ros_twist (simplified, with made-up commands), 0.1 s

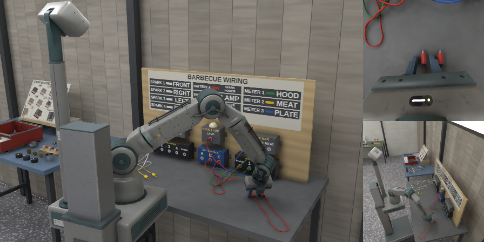R 453 -414 16, 46 28 -84, 52 -85 0, 32. Camera -1039 -737 773, 88 40 -27, 41 -91 -2

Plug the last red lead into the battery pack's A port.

twist: {linear: {x: 0.000, y: 0.000, z: 0.000}, angular: {x: 0.00, y: 0.00, z: 0.00}}
gripper: {position: 0.000}
